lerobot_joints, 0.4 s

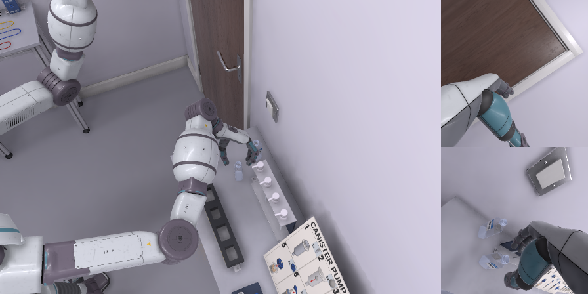R joints 74 29 -67 78 23 -108 65, 795 -259 136, -27 -34 -90, 78 -62 0, 61, tips 21 17 153, 33 98 155, 9 99 155. L joints 76 13 -11 95 46 -66 86, 822 49 768, 30 -96 -1, -96 -30 -2, 119, tips 21 14 152, 30 -130 154, 6 -130 154. Torso joints 556. Camera 312 -804 1458, 31 41 -86, 75 -66 -5
{"right_j1.pos": 73.6, "right_j2.pos": 28.7, "right_j3.pos": -67.1, "right_j4.pos": 78.4, "right_j5.pos": 23.2, "right_j6.pos": -108.4, "right_j7.pos": 65.4, "right_grip.pos": 51, "right_thumb_x.pos": 21.3, "right_thumb_y.pos": 17.4, "right_thumb_z.pos": 153.2, "right_index_x.pos": 33.4, "right_index_y.pos": 98.4, "right_index_z.pos": 154.6, "right_middle_x.pos": 8.8, "right_middle_y.pos": 98.9, "right_middle_z.pos": 154.5, "left_j1.pos": 76.3, "left_j2.pos": 12.5, "left_j3.pos": -10.9, "left_j4.pos": 95.0, "left_j5.pos": 46.0, "left_j6.pos": -65.8, "left_j7.pos": 86.3, "left_grip.pos": 100, "left_thumb_x.pos": 21.4, "left_thumb_y.pos": 13.5, "left_thumb_z.pos": 151.9, "left_index_x.pos": 29.9, "left_index_y.pos": -129.6, "left_index_z.pos": 153.6, "left_middle_x.pos": 5.8, "left_middle_y.pos": -130.1, "left_middle_z.pos": 154.5, "t1.pos": 556.0}

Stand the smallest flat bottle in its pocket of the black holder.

{"right_j1.pos": 72.7, "right_j2.pos": 28.5, "right_j3.pos": -67.6, "right_j4.pos": 77.6, "right_j5.pos": 22.5, "right_j6.pos": -105.9, "right_j7.pos": 64.8, "right_grip.pos": 44, "right_thumb_x.pos": 21.3, "right_thumb_y.pos": 23.4, "right_thumb_z.pos": 153.2, "right_index_x.pos": 33.4, "right_index_y.pos": 93.4, "right_index_z.pos": 154.6, "right_middle_x.pos": 8.8, "right_middle_y.pos": 93.9, "right_middle_z.pos": 154.5, "left_j1.pos": 76.3, "left_j2.pos": 12.5, "left_j3.pos": -10.9, "left_j4.pos": 94.9, "left_j5.pos": 46.0, "left_j6.pos": -65.8, "left_j7.pos": 86.3, "left_grip.pos": 100, "left_thumb_x.pos": 21.3, "left_thumb_y.pos": 13.5, "left_thumb_z.pos": 151.9, "left_index_x.pos": 30.0, "left_index_y.pos": -129.5, "left_index_z.pos": 153.6, "left_middle_x.pos": 5.8, "left_middle_y.pos": -130.1, "left_middle_z.pos": 154.5, "t1.pos": 555.9}
